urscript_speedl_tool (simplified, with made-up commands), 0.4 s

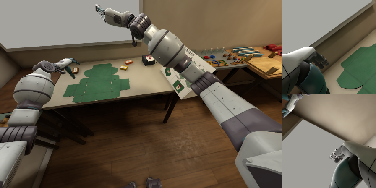R -175 127 730, -28 -3 96, -92 -28 -27, 119, tips 21 -14 152, 30 130 154, 6 130 155. L -596 517 717, 2 90 43, -10 43 -90, 119, tips 21 14 152, 30 -130 154, 6 -130 154. Base. Head -10 50. Camera 617, 0 77 64, 100 0 0

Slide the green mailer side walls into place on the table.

right: speedl(in_tool([0.099, -0.005, -0.016, 0.07, 0.91, 0.42]), a=5)
right: rq_move(0)
right: set_thumb([0.000, 0.000, 0.000])
right: set_index([0.000, 0.000, 0.000])
right: set_middle([0.000, 0.000, 0.000])
left: speedl(in_tool([0.000, 0.000, 0.000, 0.00, 0.00, 0.00]), a=5)
left: rq_move(0)
left: set_thumb([0.000, 0.000, 0.000])
left: set_index([0.000, 0.000, 0.000])
left: set_middle([0.000, 0.000, 0.000])
set_base([0.000, 0.000, 0.000])
set_head([0.00, 0.00])
